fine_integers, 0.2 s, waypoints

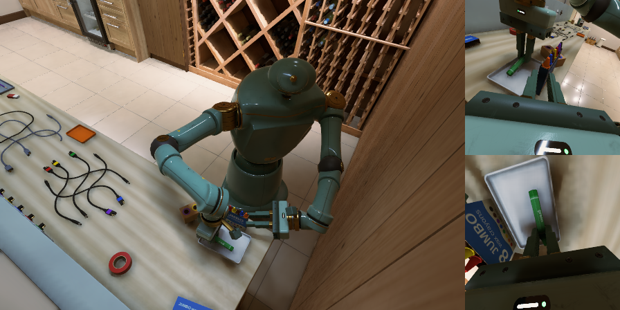R 602 -368 884, 1 0 -100, 77 -64 1, 14. L 585 -245 916, -31 -92 -25, -95 32 0, 20. Camera 954 -421 1658, -65 18 -74, 22 97 4
60240,-36758,88439,28448,13245,161,1399,58525,-24467,91619,11155,-15493,8650,2013

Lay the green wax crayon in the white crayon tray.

60044,-37088,87055,28450,13249,129,1258,58533,-24476,91613,11157,-15490,8651,1995
